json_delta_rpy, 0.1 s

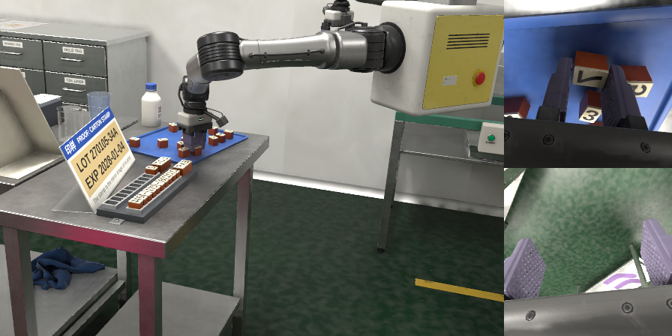R 561 -108 301, 0 0 -100, 0 -100 0, 94. L 403 527 32, 0 0 -100, -26 97 0, 31. Base. Camera -1077 1242 572, 80 -50 -35, -51 -86 5

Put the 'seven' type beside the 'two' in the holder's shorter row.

{"left": {"grip": 0.29}}
